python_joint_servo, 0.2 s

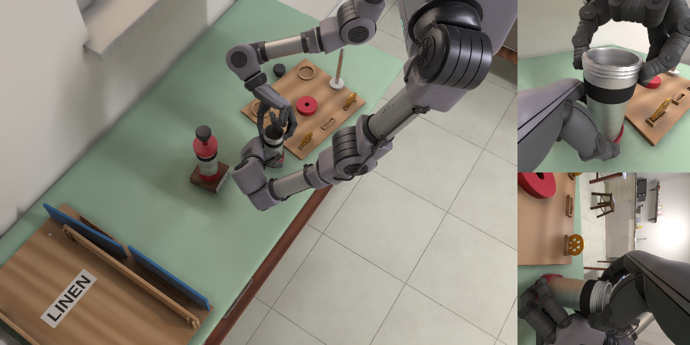R joints 8 -4 67 -140 110 -5, 329 -4 127, 10 70 -71, -99 13 0, 51, tips 15 13 124, 23 79 126, 5 78 125, -11 40 65, -27 38 59. L joints 16 -3 32 -129 70 103, 330 -3 20, -55 -28 -79, -45 89 0, 54, tips 14 -10 124, 23 -79 126, 5 -81 125, -12 -43 56, -28 -40 50. Torso joints 659. Base. Camera 377 876 1419, 0 -51 -86, -100 1 -1
right.servo_j([0.132, -0.069, 1.170, -2.443, 1.913, -0.081])
right.gripper.move(0.051)
right.move_thumb(0.015, 0.013, 0.124)
right.move_index(0.023, 0.079, 0.126)
right.move_middle(0.005, 0.078, 0.125)
right.move_ring(-0.011, 0.040, 0.065)
right.move_little(-0.027, 0.038, 0.059)
left.servo_j([0.273, -0.055, 0.550, -2.254, 1.226, 1.796])
left.gripper.move(0.054)
left.move_thumb(0.014, -0.010, 0.124)
left.move_index(0.023, -0.079, 0.126)
left.move_middle(0.005, -0.081, 0.125)
left.move_ring(-0.012, -0.043, 0.056)
left.move_little(-0.028, -0.040, 0.050)
torso.move(0.659)
base.move(0.000, 0.000, 0.000)

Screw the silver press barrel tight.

right.servo_j([0.068, -0.055, 1.241, -2.370, 1.833, 0.009])
right.gripper.move(0.035)
right.move_thumb(0.016, 0.031, 0.121)
right.move_index(0.022, 0.072, 0.125)
right.move_middle(0.005, 0.070, 0.123)
right.move_ring(-0.011, 0.040, 0.063)
right.move_little(-0.027, 0.038, 0.057)
left.servo_j([0.181, -0.049, 0.678, -2.194, 1.167, 1.884])
left.gripper.move(0.039)
left.move_thumb(0.016, -0.036, 0.121)
left.move_index(0.023, -0.068, 0.124)
left.move_middle(0.004, -0.067, 0.122)
left.move_little(-0.027, -0.040, 0.051)
